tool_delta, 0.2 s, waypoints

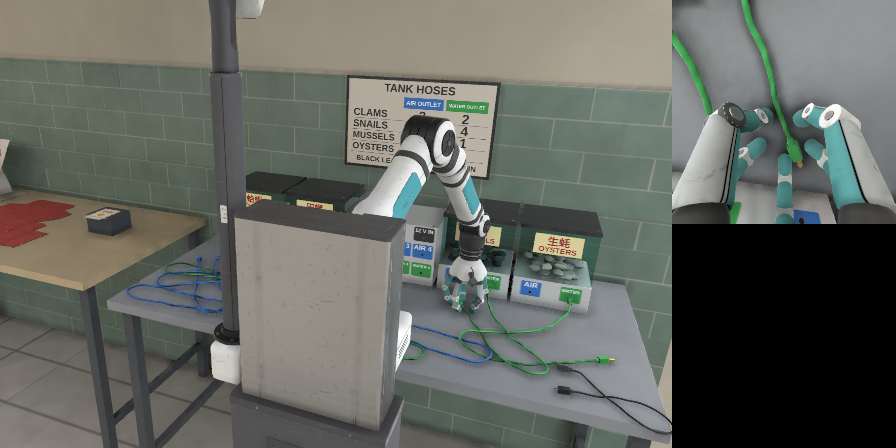R 395 736 1378, 0 100 0, -48 0 88, 53, tips 0 -34 148, 30 -10 146, 20 29 148, -19 29 147, -28 -9 146. Base. Camera 751, 1 34 94, 100 -2 0

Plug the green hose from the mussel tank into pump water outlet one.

R500502504500500500499t500500499i500500500m500499500r500499500l500500500 B500500500
